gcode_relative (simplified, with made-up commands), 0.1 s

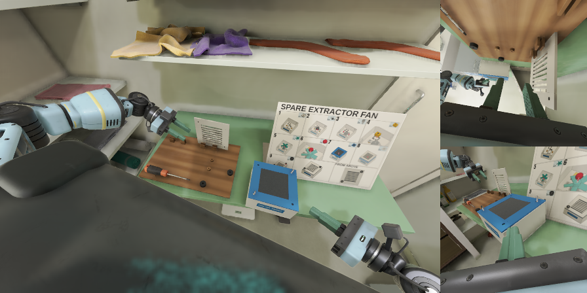R 368 -167 956, 47 84 -26, 87 -49 0, 0. L 466 351 998, 12 -84 -53, 99 9 9, 36. Base. Camera 115 33 1418, 61 27 -74, 41 -91 0

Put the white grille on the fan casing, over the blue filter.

T2 G91 G1 X2.4 Y7.4 Z-0.5 A-0.3 B1.5 C0.3 S36.3
